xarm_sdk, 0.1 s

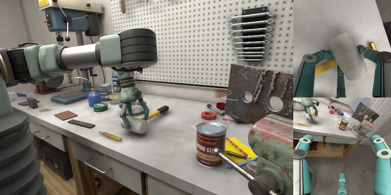R 374 7 261, 29 85 -44, 92 -38 -13, 142, tips 0 -82 147, 71 41 147, -71 41 147. L 226 499 44, 25 -10 -96, 5 -99 11, 53, tips 0 47 146, 21 -19 144, -22 -18 144. Camera 687 -11 349, -59 76 -28, 80 60 -6
right.set_servo_cartesian([373.8, 7.3, 260.7, -164.0, -62.4, 53.2])
right.set_gripper_position(850)
right.move_thumb(0.0, -81.8, 146.7)
right.move_index(70.7, 40.8, 146.7)
right.move_middle(-70.7, 40.8, 146.7)
left.set_servo_cartesian([225.6, 499.1, 43.5, 173.5, -13.8, 4.3])
left.set_gripper_position(316)
left.move_thumb(0.0, 46.7, 146.4)
left.move_index(20.7, -18.5, 144.3)
left.move_middle(-22.4, -18.2, 144.3)

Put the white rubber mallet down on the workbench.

right.set_servo_cartesian([373.2, 6.9, 260.9, -164.1, -62.5, 53.2])
left.set_servo_cartesian([235.8, 500.0, 58.0, 173.7, -13.8, 4.3])
left.set_gripper_position(227)
left.move_thumb(0.0, 11.6, 136.4)
left.move_index(6.7, 6.5, 132.3)
left.move_middle(-5.4, 6.8, 131.3)
